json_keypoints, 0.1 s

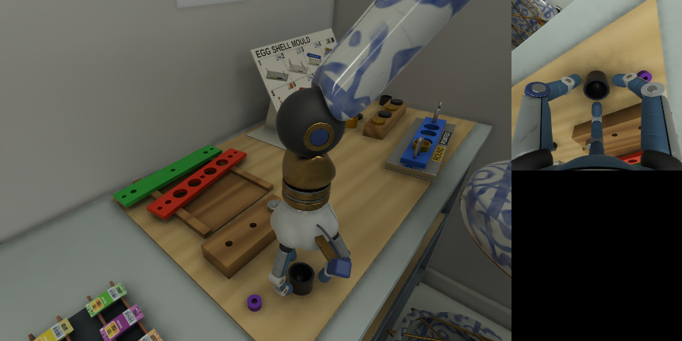R 364 385 42, 0 0 -100, 85 52 0, 54, tips 0 -35 146, 30 17 146, -30 18 147. Base. Camera 201 628 425, 60 -58 -55, -72 -70 -5
{"arm": {"points": [363.8, 385.1, 162.1, 332.5, 366.1, 42.1, 395.3, 404.7, 42.2], "thumb": [0.0, -34.8, 146.4], "index": [30.2, 17.2, 146.2], "middle": [-30.2, 17.7, 146.7]}, "base": [0.0, 0.0, 0.000]}

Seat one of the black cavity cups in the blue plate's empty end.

{"arm": {"points": [363.0, 384.4, 156.8, 331.8, 365.6, 36.7, 394.7, 404.2, 37.0], "thumb": [0.0, -34.9, 146.4], "index": [30.4, 17.2, 146.1], "middle": [-30.5, 17.7, 146.6]}, "base": [-0.2, -0.1, 0.000]}
